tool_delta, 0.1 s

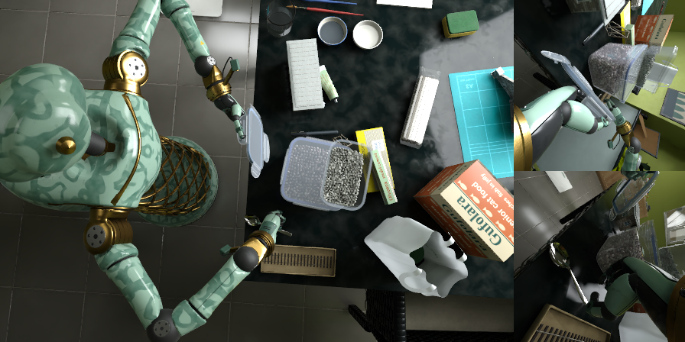R 46 1036 -42, 32 92 -22, 34 10 94, 9, tips 14 24 90, 14 55 92, 6 37 62. L -42 936 189, 21 -43 -88, -46 -83 30, 0, tips 12 -36 104, 17 -45 103, 4 -44 105. Camera 1083, -1 99 11, 100 1 0

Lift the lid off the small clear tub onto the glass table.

R501500502500500500501t500500500i500500500m500500500 L498499499500500500500t501481492i500510495m500507497
